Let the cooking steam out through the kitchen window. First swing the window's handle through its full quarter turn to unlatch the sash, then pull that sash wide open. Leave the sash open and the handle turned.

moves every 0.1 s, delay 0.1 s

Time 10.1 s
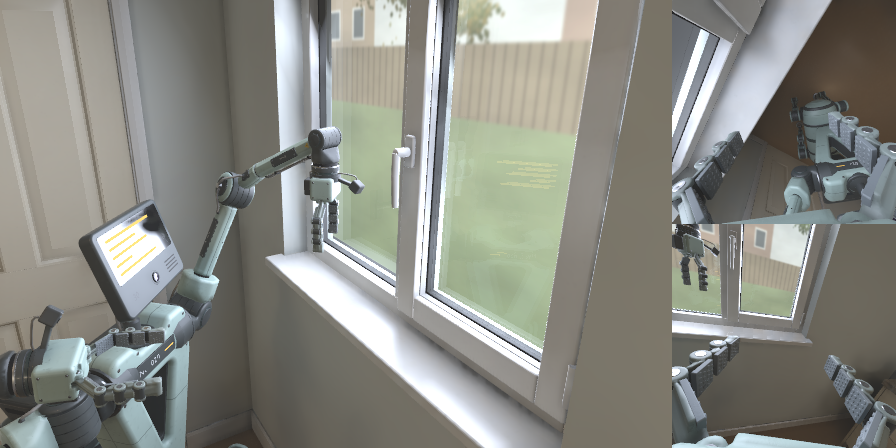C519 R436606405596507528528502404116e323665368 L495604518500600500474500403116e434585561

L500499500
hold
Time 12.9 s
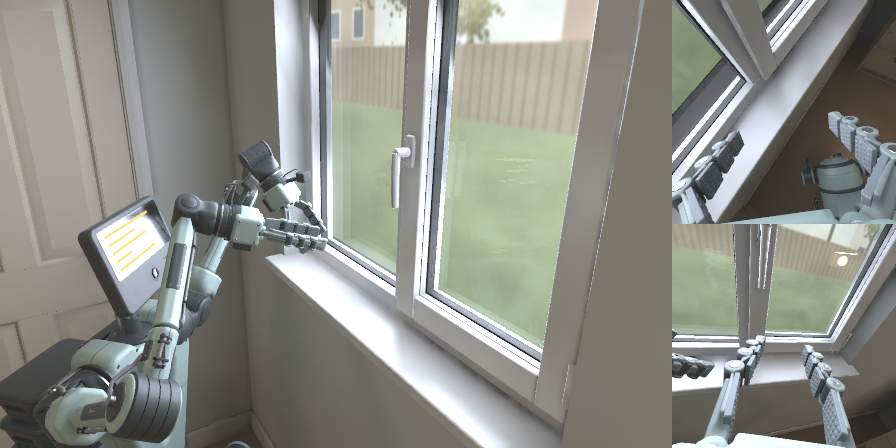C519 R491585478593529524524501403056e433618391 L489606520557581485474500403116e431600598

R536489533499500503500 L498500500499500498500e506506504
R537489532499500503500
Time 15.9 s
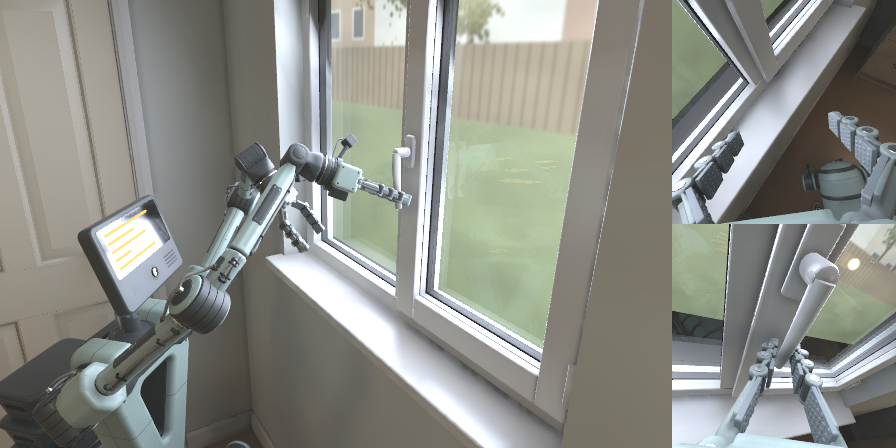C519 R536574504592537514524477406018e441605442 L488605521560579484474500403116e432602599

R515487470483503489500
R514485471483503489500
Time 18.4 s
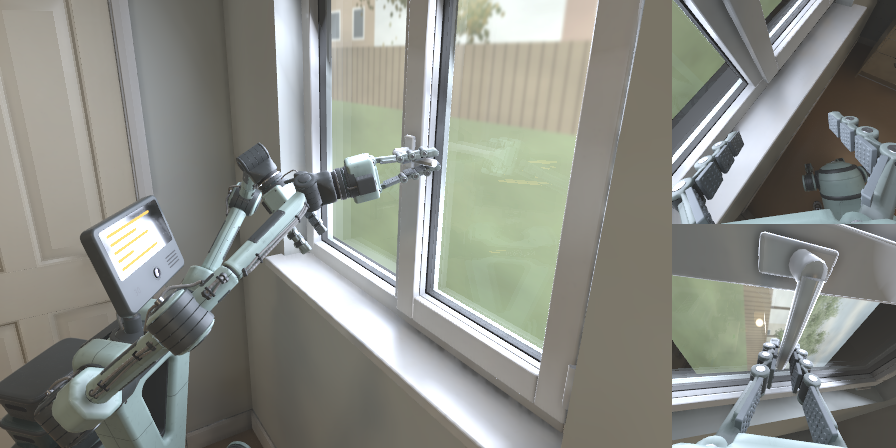C519 R546550486597476509477404487016e436603422 L489606520559579484474500403116e432602599

R464492461502486499500
R465492456502484499500
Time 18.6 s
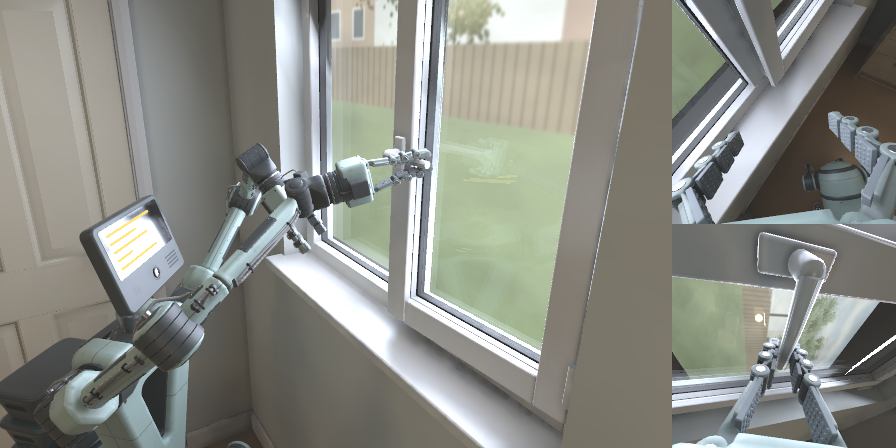C519 R540550481595475518478404484016e434605411 L489606520559579484474500403116e433602599

R469493455501484499500
R473493454501485499500
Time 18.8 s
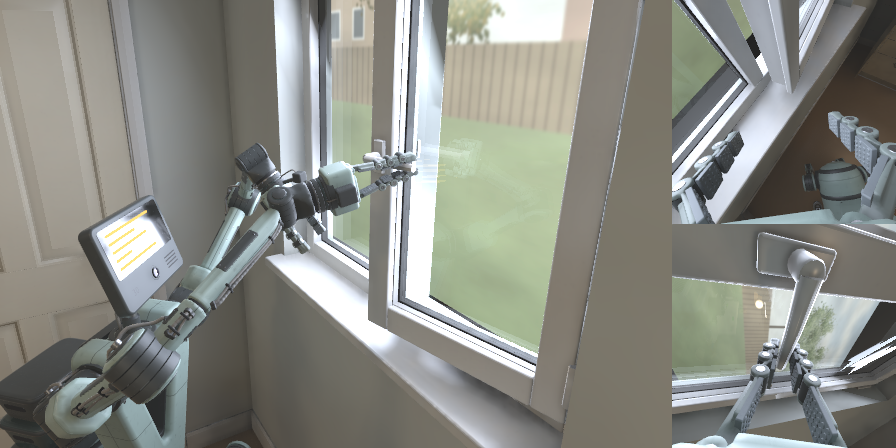C519 R532550472592475530480404481016e429608397 L488606520559579484474500403116e433602600

R476493453502485499500e477523459
R480493452502486499500e494535468
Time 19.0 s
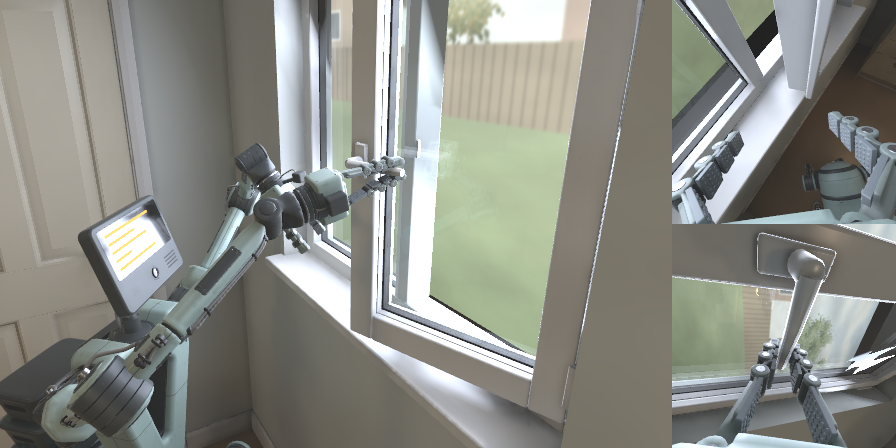C519 R525550463587475543483404478016e422612386 L488606520559579484474500403116e433602599

R484492452502487500500e505541477
R488492451502487500500
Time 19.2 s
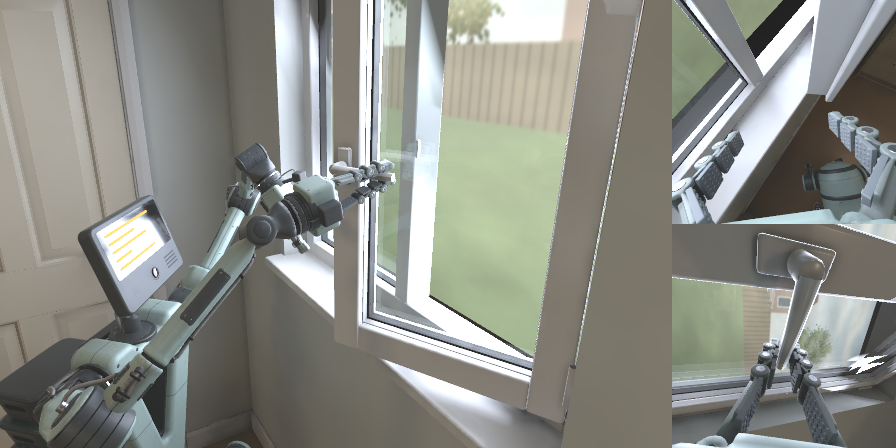C519 R520550454581475553486404476016e420619379 L488606520559579484474500403116e433602600

R490492448502485499500
R493492444502484499500
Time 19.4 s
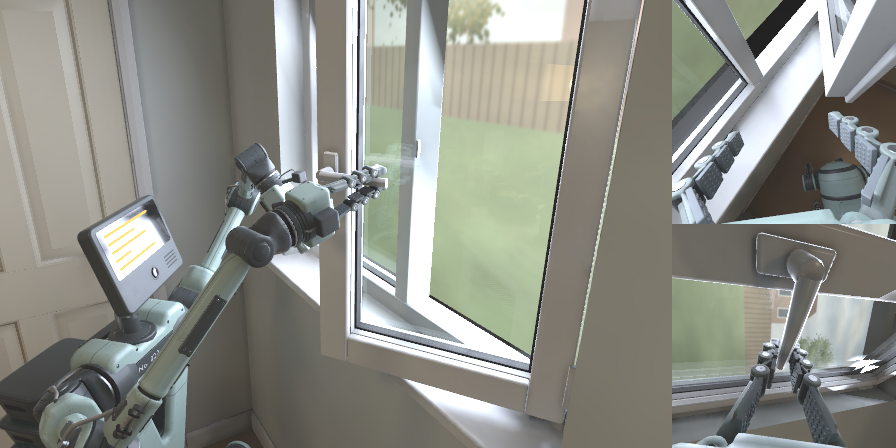C519 R516550445575476562490404475016e423628375 L488606520559579484474500403116e433602599

R496492442503485499500
R500492447503487499500
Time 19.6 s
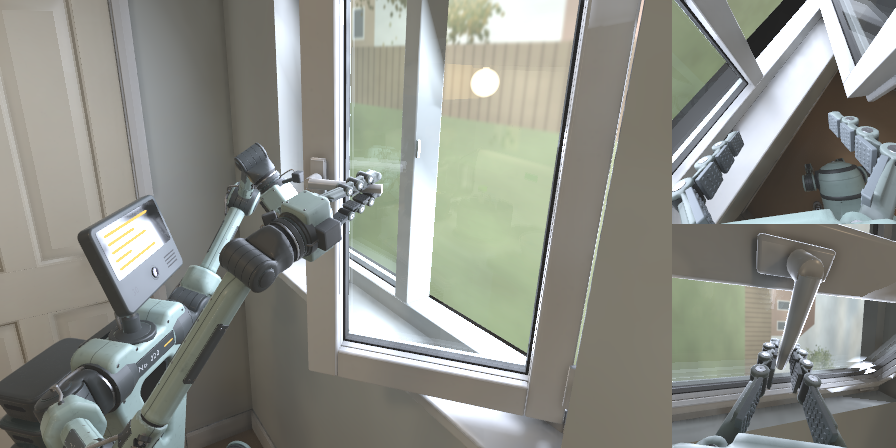C519 R513550434565477572494404475016e426634375 L488606520559579484474500403116e433602600

R503492457503488499500
R505492471502491499500
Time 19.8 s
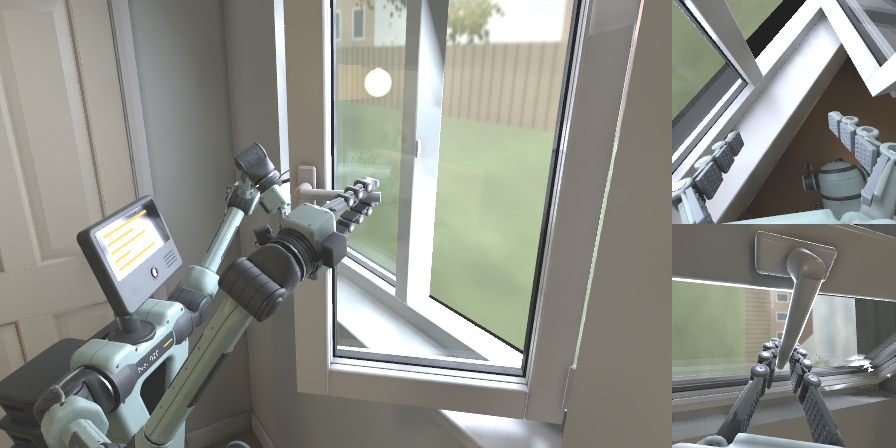C519 R512550421557476579497404473016e428634377 L488605520560579484474500403116e432602599

R505492483502494498500
R505492493
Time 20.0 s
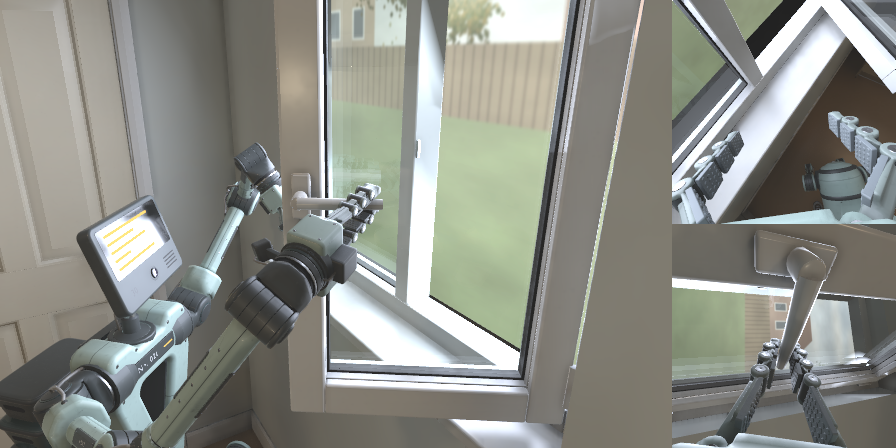C519 R512550413550476583499404472016e430630380 L488605519560579484474501403116e433602599

R504492500501500499500
hold
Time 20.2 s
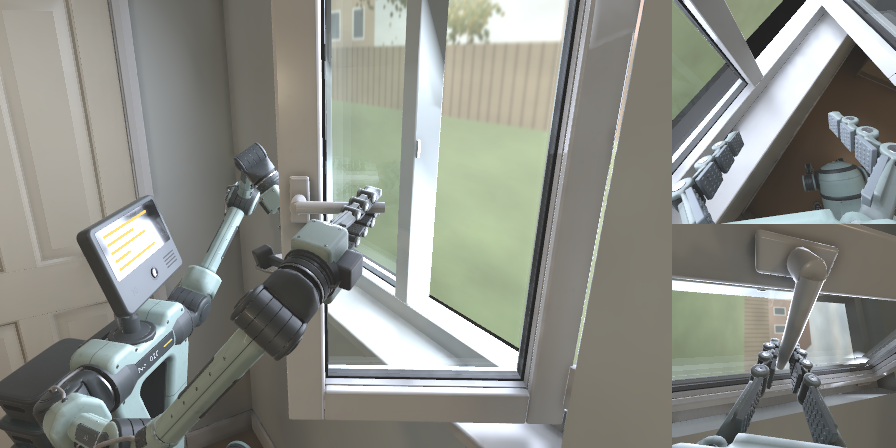C519 R512550411547475585500404472016e431628382 L488605520560579484474500403116e432602599

hold
R502495503500500500500
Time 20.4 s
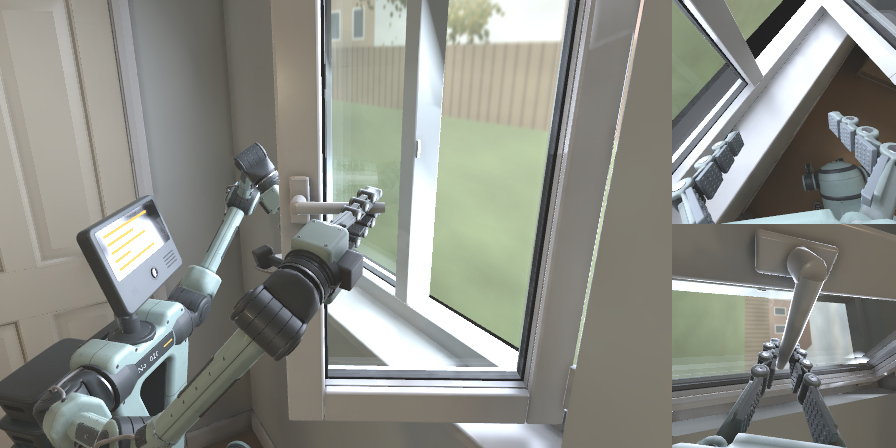C519 R512550411547475585500404472016e431628382 L488605520560579484474500403116e433602599

hold
hold
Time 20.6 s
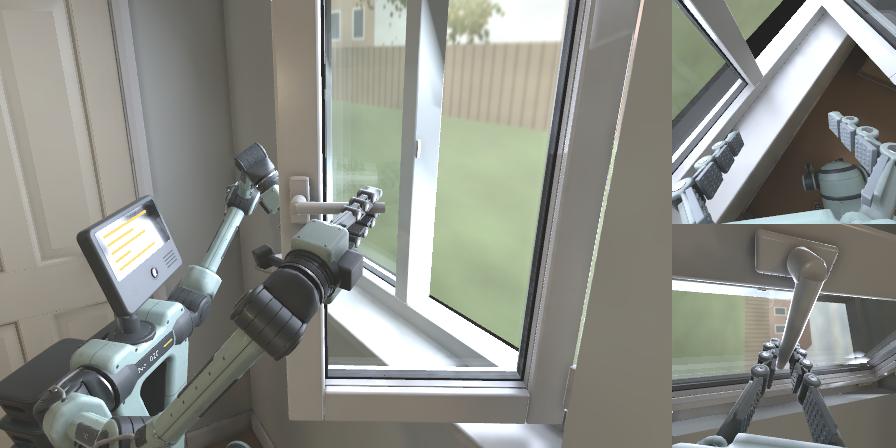C519 R512550411547476585500404472016e431628382 L488605520559579484474500403116e433602599

hold
R501500502500500500532
hold
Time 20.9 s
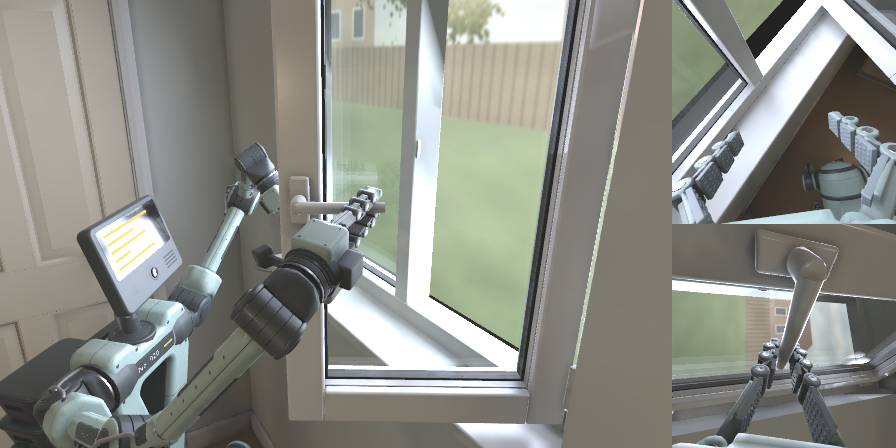C519 R512550411547476585500404473016e431627383 L488606520559579484474500403116e433602599

hold
hold
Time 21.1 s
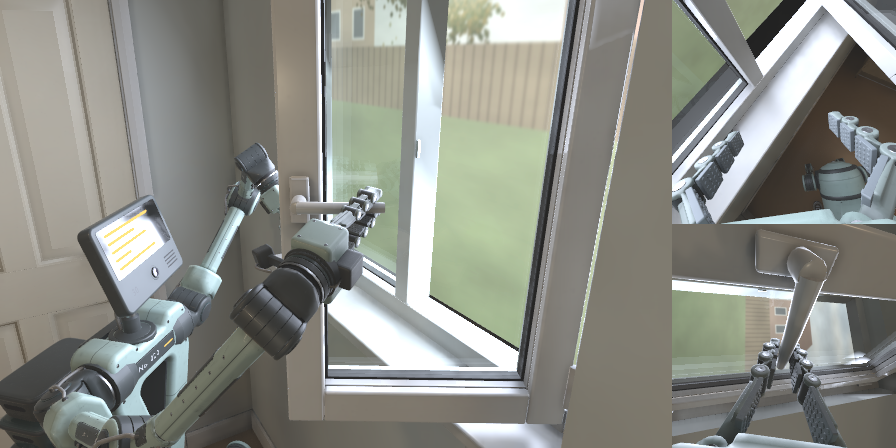C519 R512550411547476585500404473017e431628382 L488606520559579484474500403116e433602599

hold
hold
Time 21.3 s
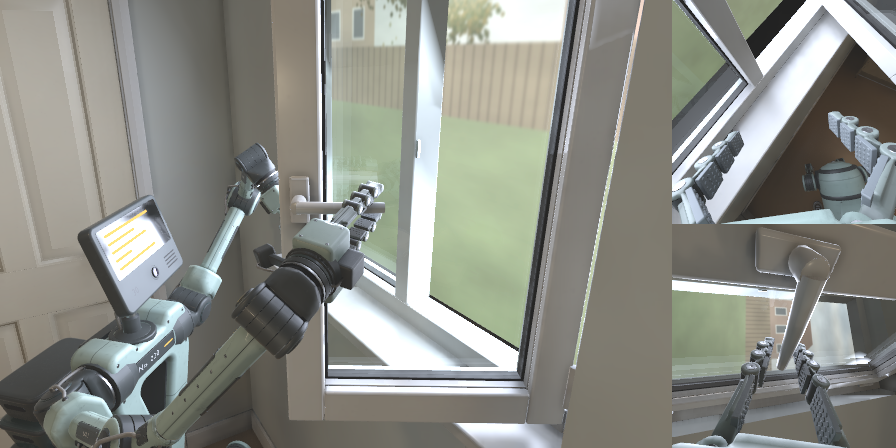C519 R512550411547476585500404473038e431628382 L488606520559579484474500403116e433602599

R499500498501500500500
R497502487502503499500
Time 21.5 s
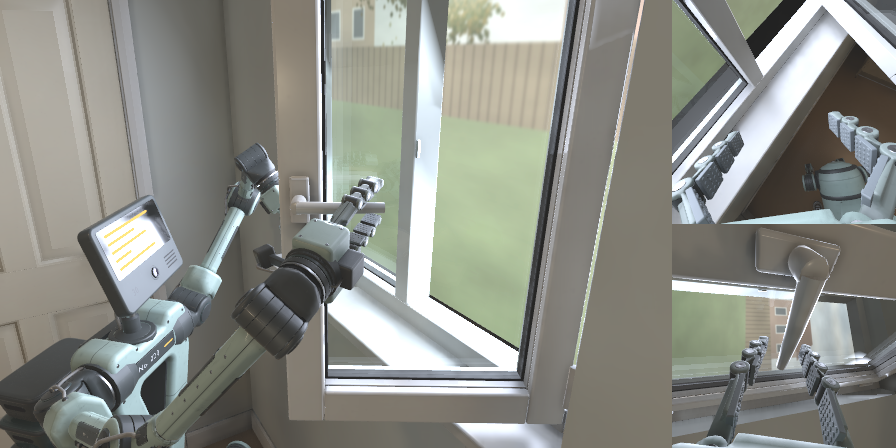C519 R512550411547476585500404473048e431628382 L488606520559579484474500403116e433602599

R493504474502507498500
R482505468501511499500
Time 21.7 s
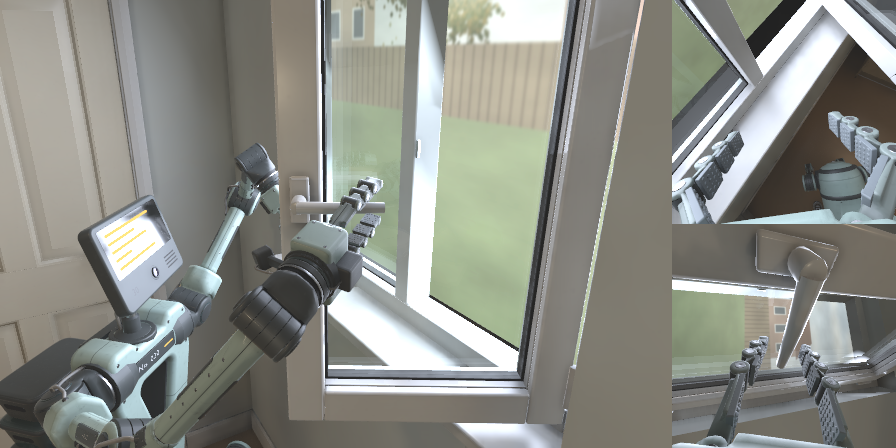C519 R512550409549475584499404471048e430630380 L488606520559579484474500403116e433602599

R471504471500515500500
R461500483499517500500
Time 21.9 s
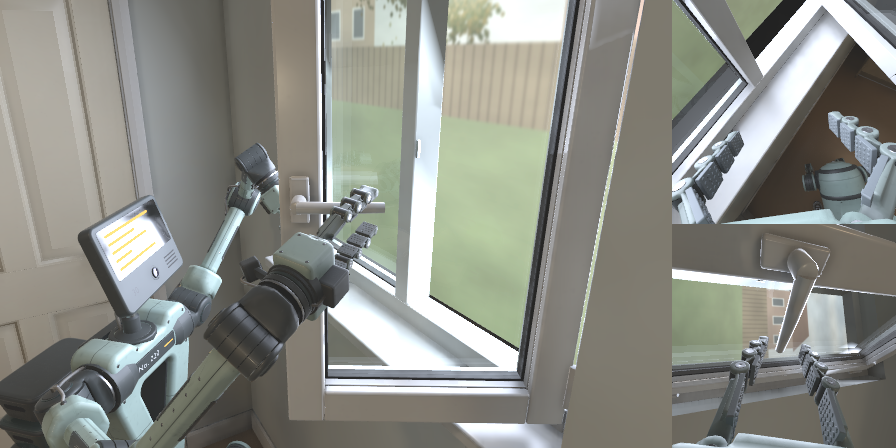C519 R508551402555473579496405471048e425634374 L488606520559579484474500403116e433602599

R455496495499518500500
R452495508500517500500
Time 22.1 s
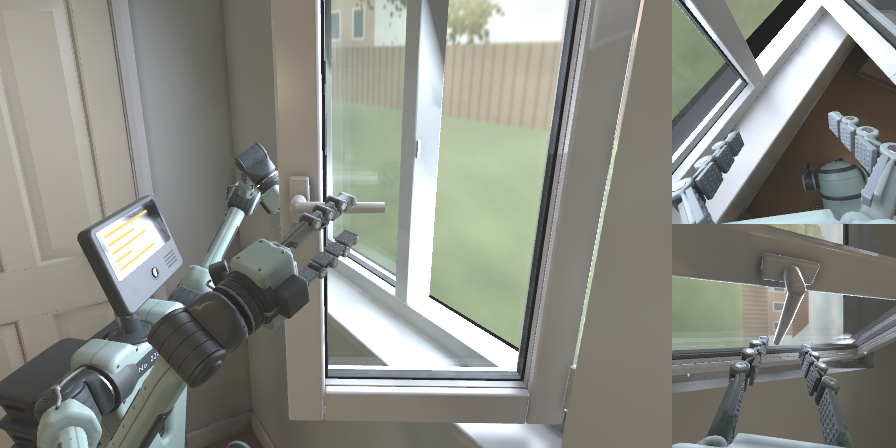C519 R500552397565473571492404472048e415640366 L488606520559579484474500403116e433602600

R452494517500516500500
R457495525499516500500
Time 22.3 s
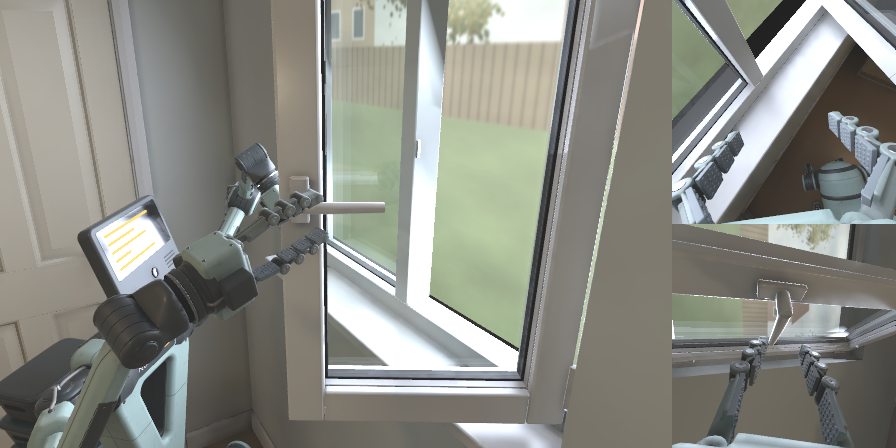C519 R489550398575473561488405473048e403642359 L488606520559579484474500403116e433602599

R461496532499516501500
R469498538500516501500
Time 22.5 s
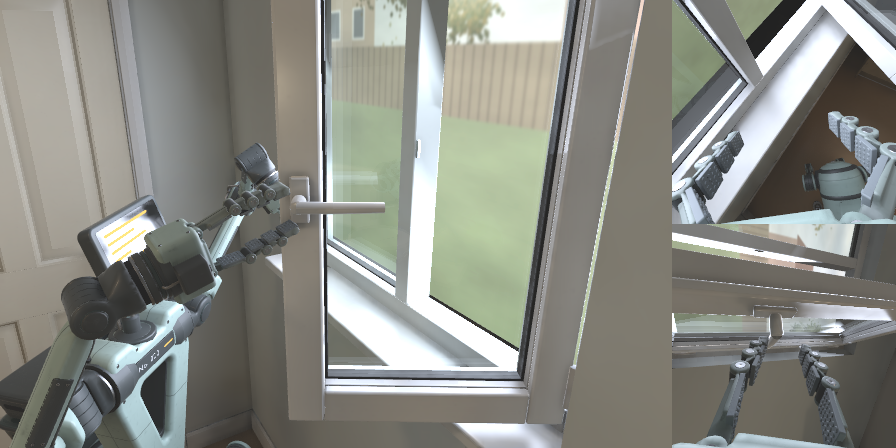C519 R479549404582473550484404475048e393641356 L488606520559579484474500403116e433602599

R476500541500517501500
R483501545500517500500
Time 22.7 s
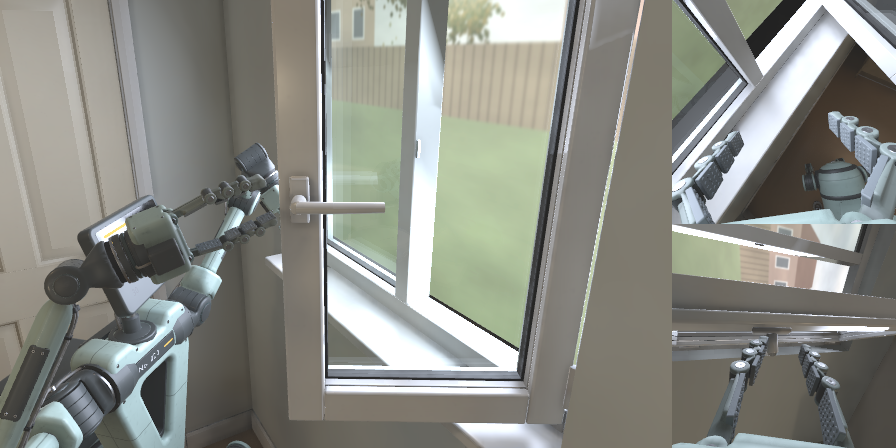C519 R472549412588474539482404477048e387637356 L488606520559579484474500403116e433602599

R489501547500517500500
R495501548500518500500e518456524
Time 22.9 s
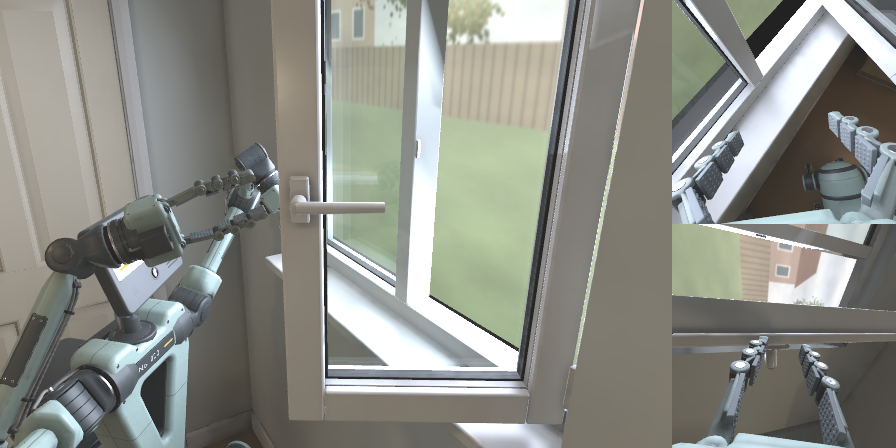C519 R468549422593474527479404480048e387632358 L488606520559579484474500403116e433602599

R501500549500518500500e523450532
R511499547500517500500e528449541
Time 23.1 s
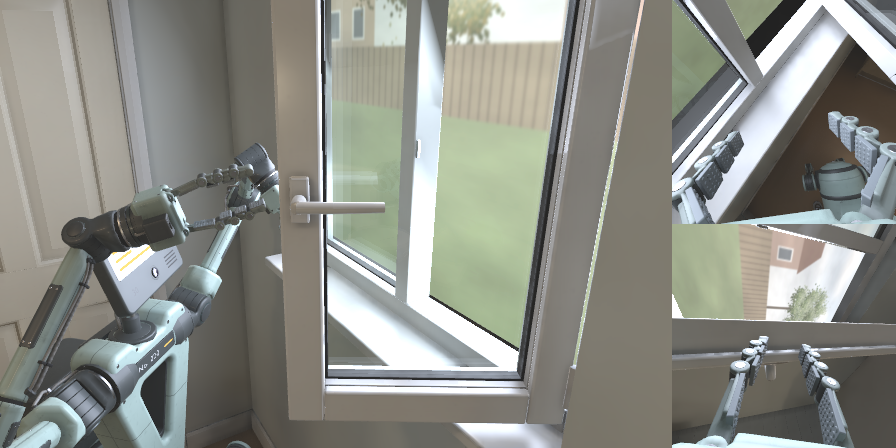C519 R467550432596474514476404484048e391622363 L488606520559579484474500403116e433602599

R521499543500517500500e530453547
R532500533500517500500e529462547
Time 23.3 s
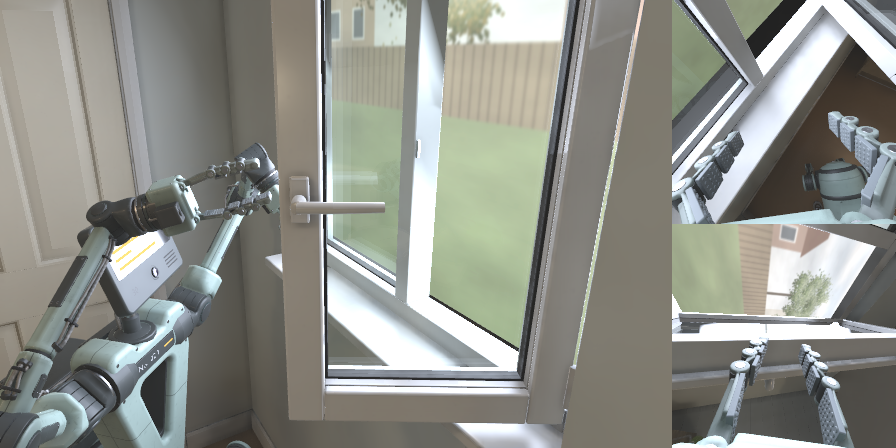C519 R469549443597474500474404487048e397611372 L488605520559579484474500403116e433602599

R539500522500515500500
R539500508500513500500
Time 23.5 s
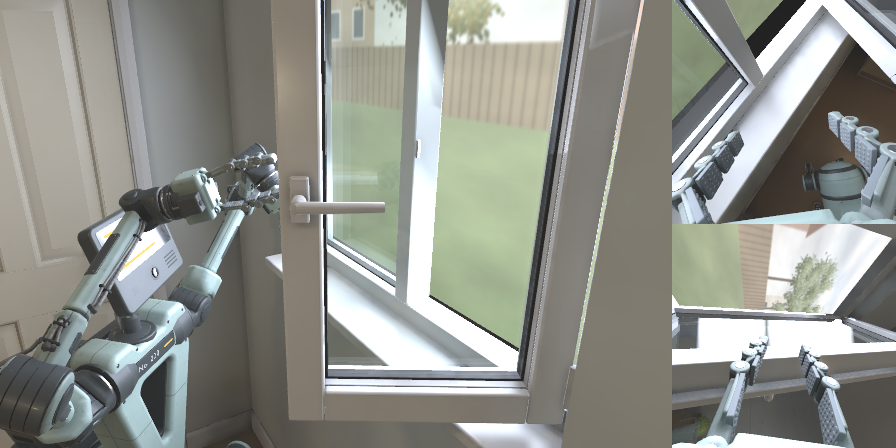C519 R476549451596474487473404490048e404602383 L488606520559579484474500403116e433602599

R535501496500511500500
R522501485500506500500
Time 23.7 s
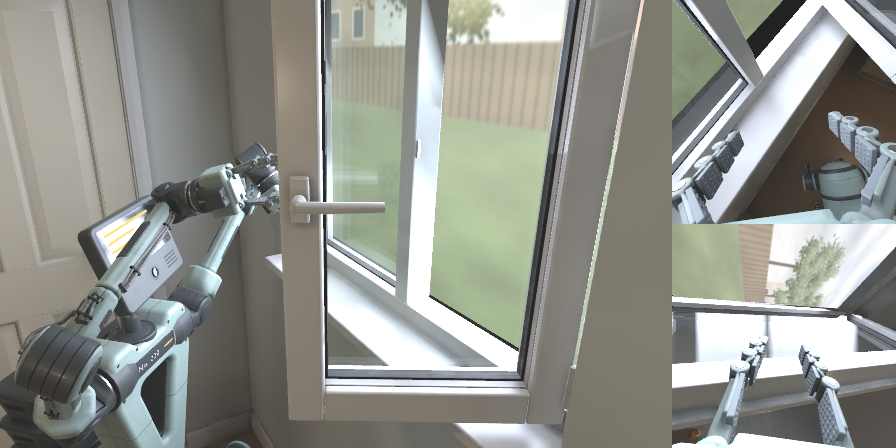C519 R484549453594474477472404493048e409598391 L488606520559579484474500403116e433602599

R508501477
R499500474
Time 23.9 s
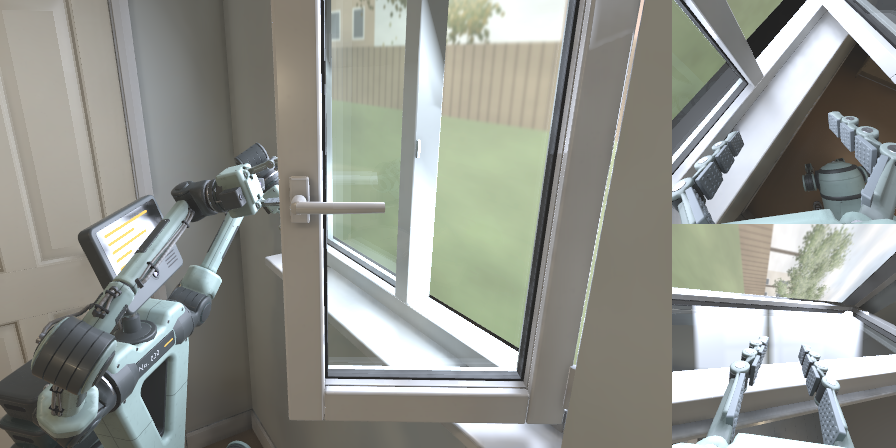C519 R490549451592474472471404495048e411598392 L488606520559579484474500403116e433602599

R497499476
R496500475
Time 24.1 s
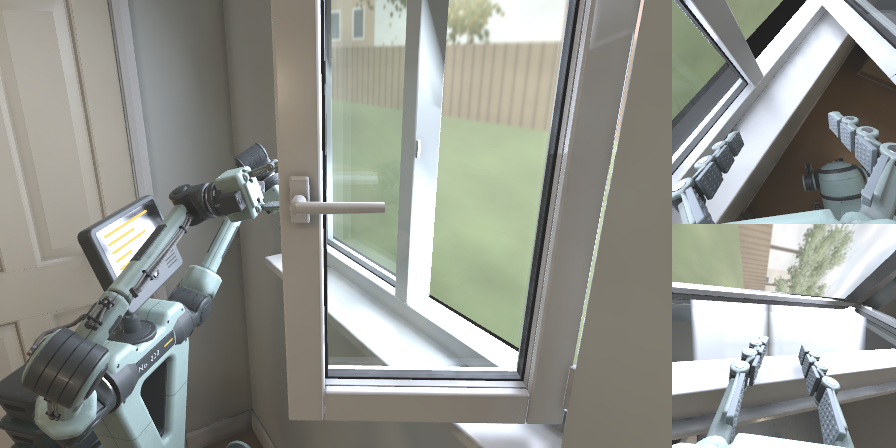C519 R490549445592474472471404495048e410600388 L488606520559579484474500403116e433602600

R496500468
R496500459
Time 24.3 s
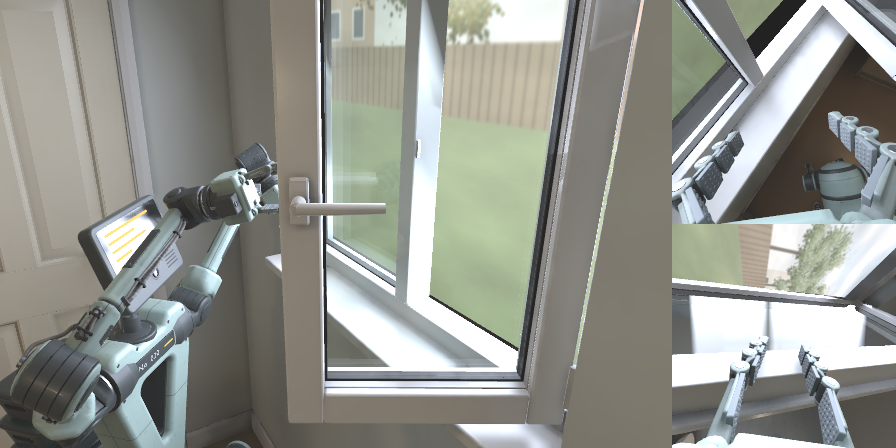C519 R489549441593474473471404495048e408602384 L488606520559579484474500403116e433602599

R496500455e481517475
R491500458
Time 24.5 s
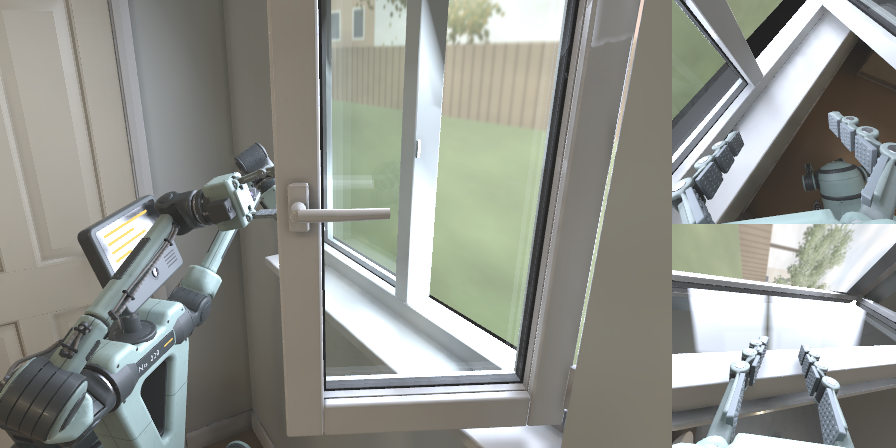C519 R488549432593474473471404495048e405606379 L488606520559579484474500403116e433602599

R484500464
R487500469
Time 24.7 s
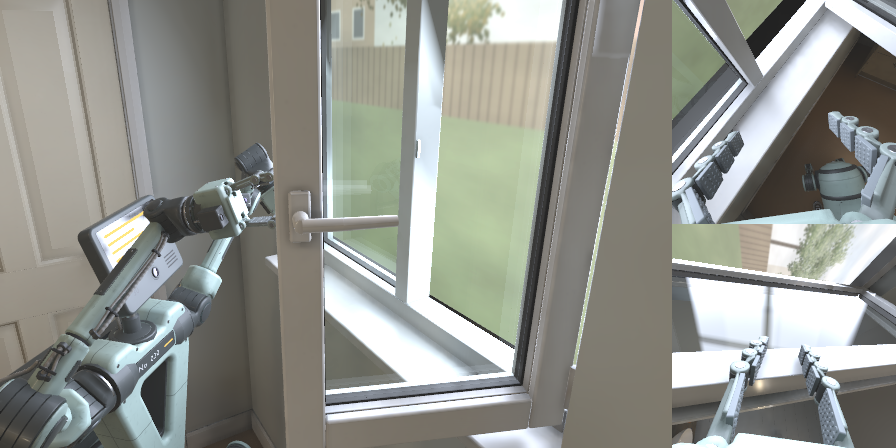C519 R486549423593474473471404495048e400610373 L488606520559579484474500403116e433602599

R496500472
R502501476
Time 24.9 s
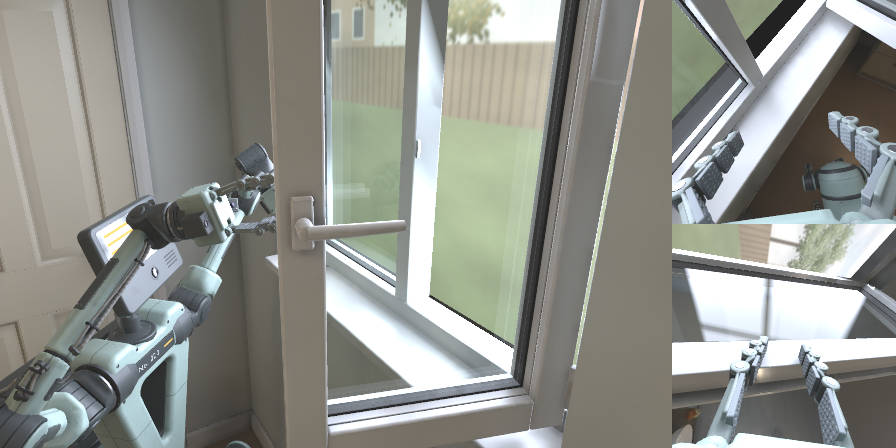C519 R483549416593474473471404495048e396614369 L488606520559579484474500403116e433602599

R502500481
R501500491
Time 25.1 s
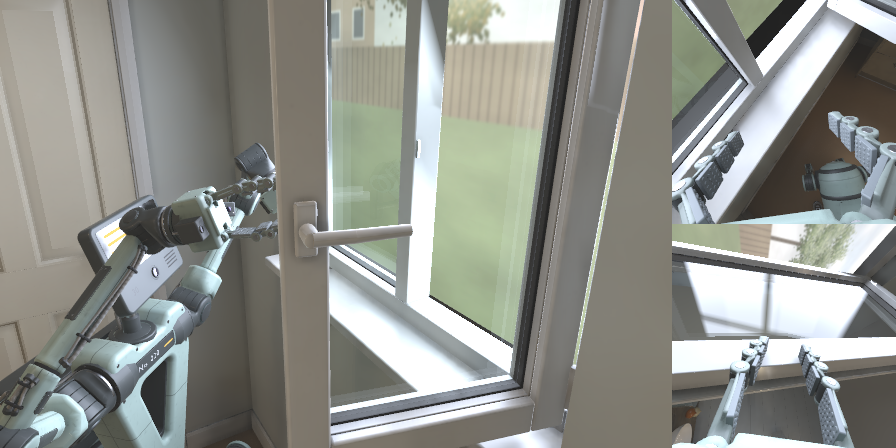C519 R483549411593474473472404495048e394616367 L488606520559579484474500403116e433602599

R500500498
hold
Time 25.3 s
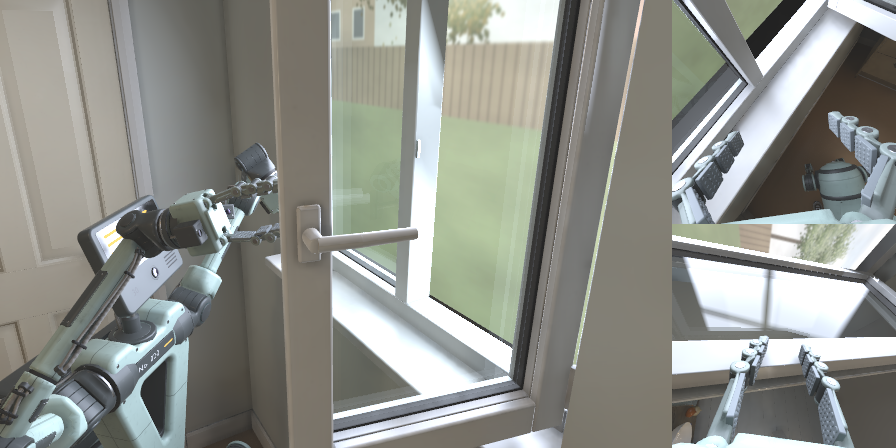C519 R483549408593474473471404495048e394617366 L488606520559579484474500403116e433602599

hold
R488503509500500500540
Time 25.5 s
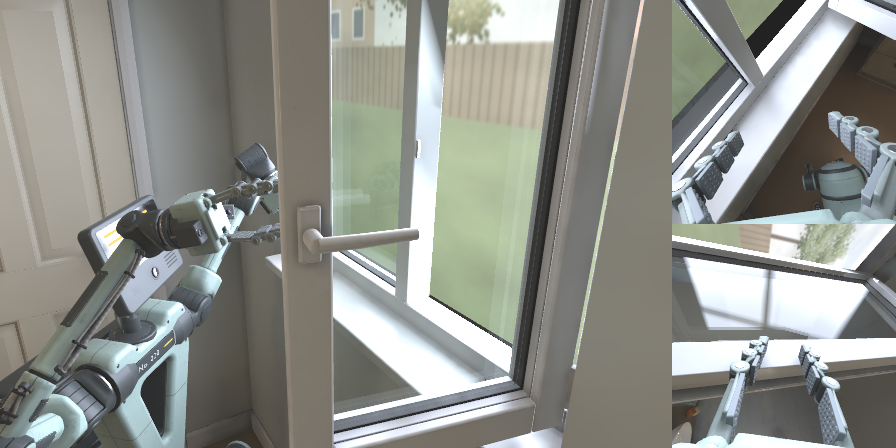C519 R483549408593474472471404495048e394617366 L488606520559579484474500403116e433602599

R474506519500500500540e491494501
R465507525500500500540e488492502
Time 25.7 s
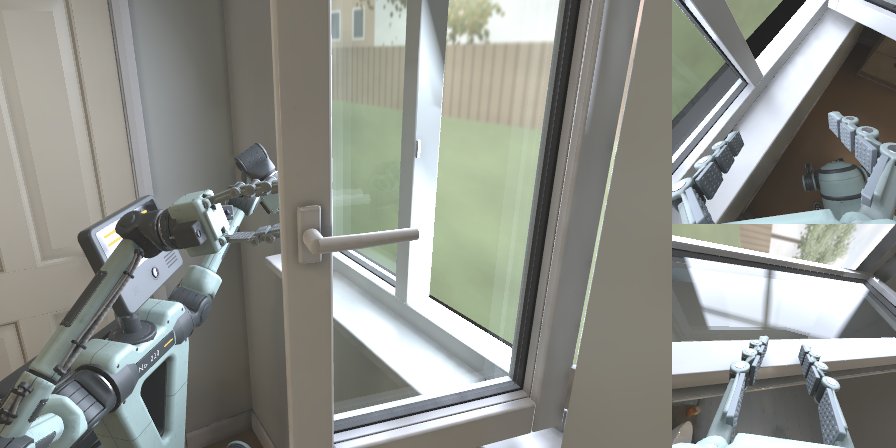C519 R482550409593474472472404495048e393617366 L488606520559579484474500403116e433602599

R463508526500500500540e490491504
R469508522500500500540e492491505
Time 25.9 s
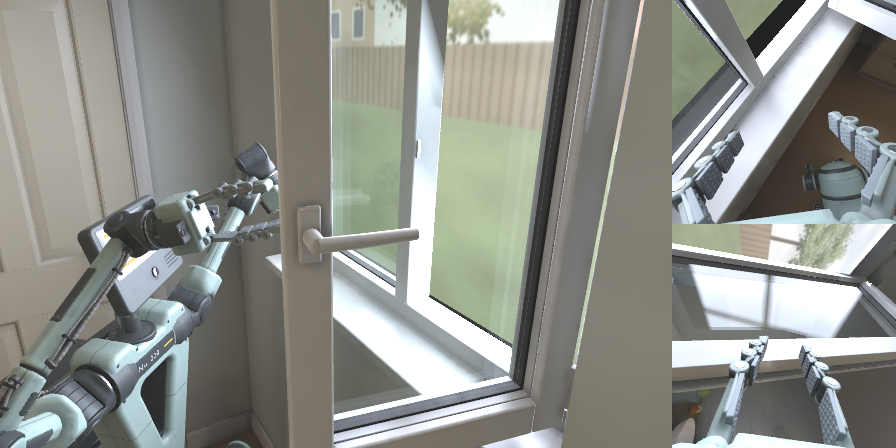C519 R474552415592474472471404495052e390615366 L488606520559579484474500403116e433602599

R478506517500500500540
R489503509500500500540
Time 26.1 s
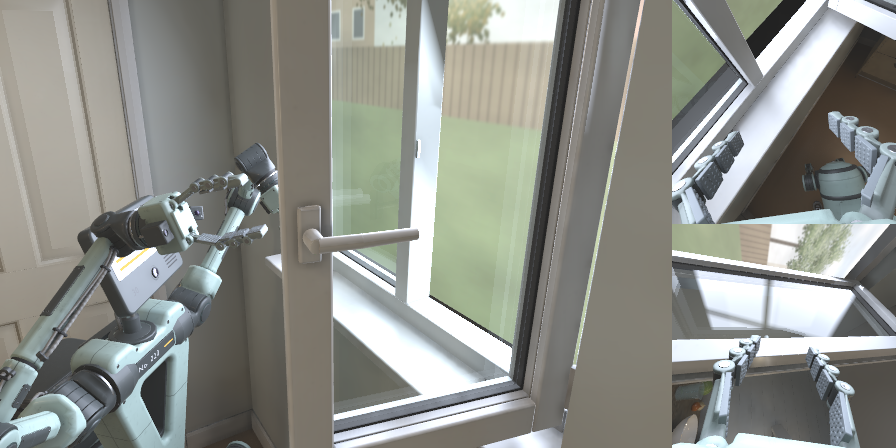C519 R466553420592473472471404495076e388614367 L488606520559579484474500403116e433602599

hold
hold
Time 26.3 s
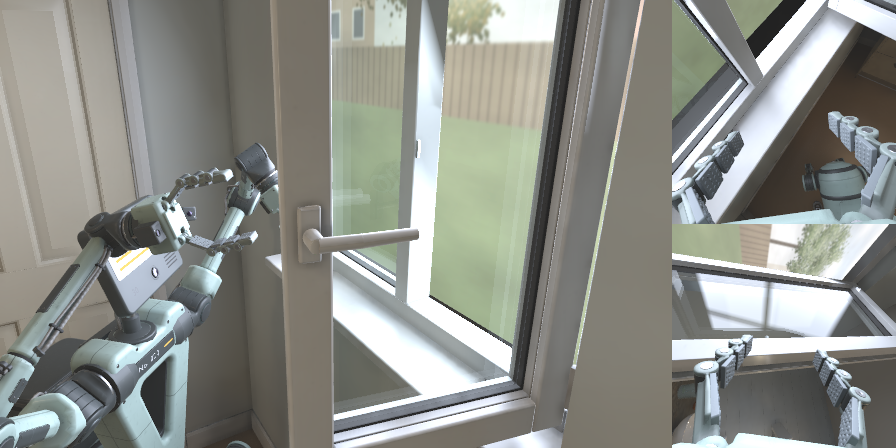C519 R463554422592473472471405495094e388613368 L488606520559579484474500403116e433602599

hold
hold
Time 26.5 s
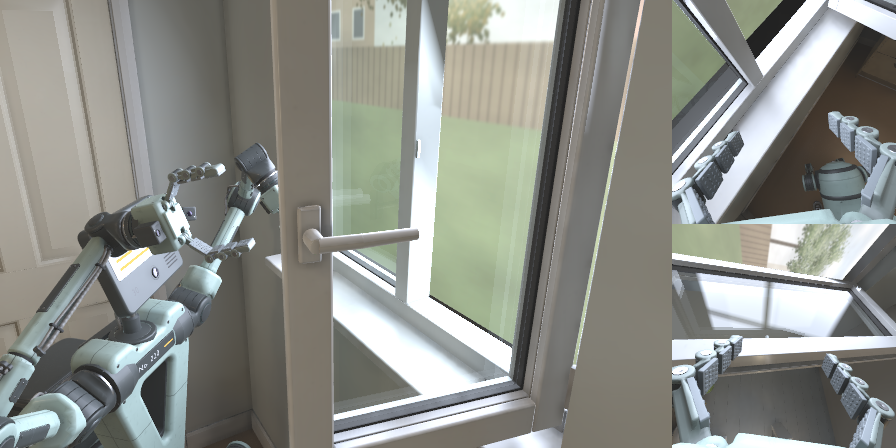C519 R463554422592473472471405495115e388613368 L488606520559579484474500403116e433602599

R500500500
hold
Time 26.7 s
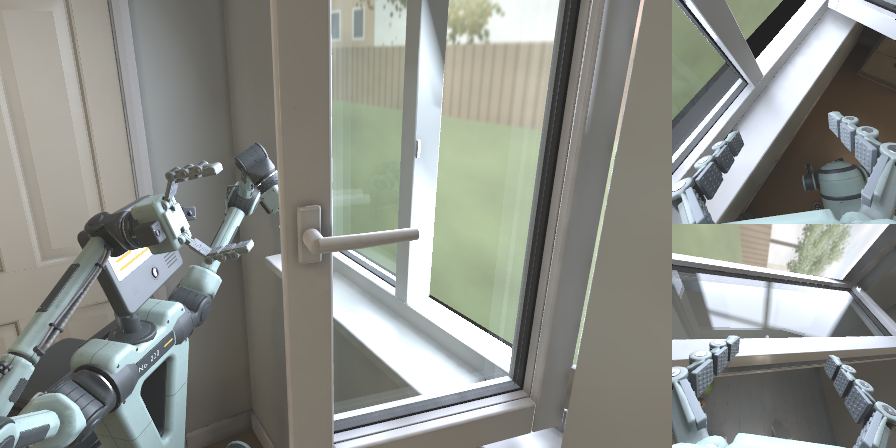C519 R463554422592473472471404495116e388613368 L488606520559579484474500403116e433602599

hold
hold
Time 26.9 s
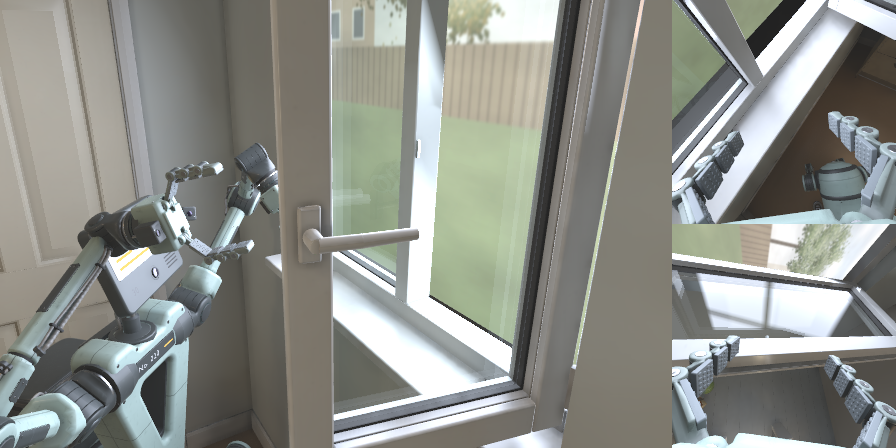C519 R463554422592473472471404495116e388613368 L488606520559579484474500403116e433602599

hold
hold
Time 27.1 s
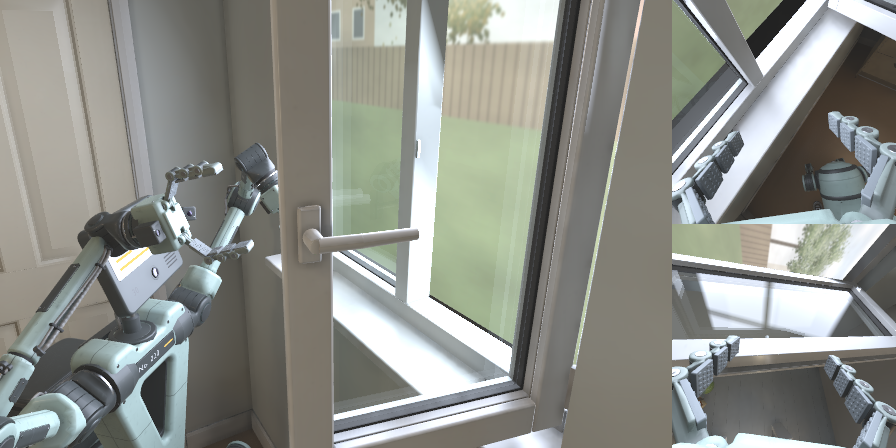C519 R463554422592473472471404495116e388613368 L488606520559579484474500403116e433602599

hold
hold
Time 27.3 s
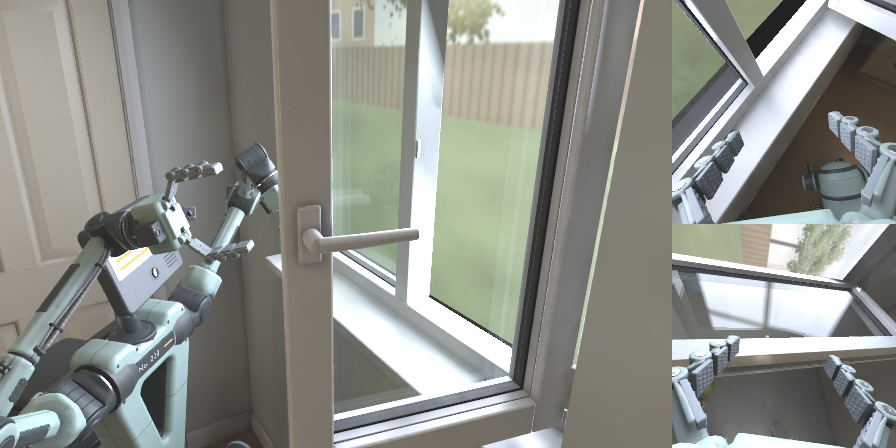C519 R463554422592473472471404495116e388613368 L488606520559579484474500403116e433602599

done
